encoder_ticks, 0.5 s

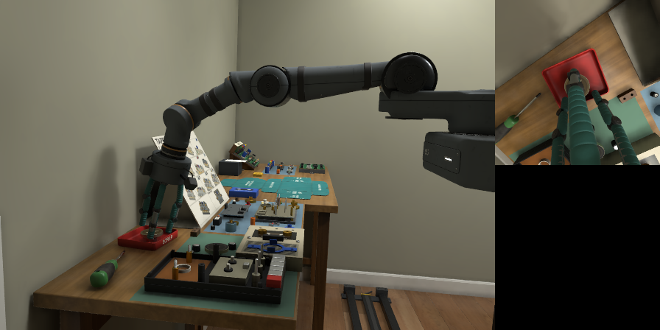R joints 29 -23 86 32 -16 54 -30, 782 -145 41, 26 -5 -96, 16 -98 9, 66. Torso joints 845. Base. Camera 399 845 350, 14 -98 -13, -99 -15 3
2374,1792,3032,2408,1864,2668,1710,66,845,0,0,2048

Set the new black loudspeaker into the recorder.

2430,1719,2984,2472,1861,2651,1752,66,845,0,0,2048
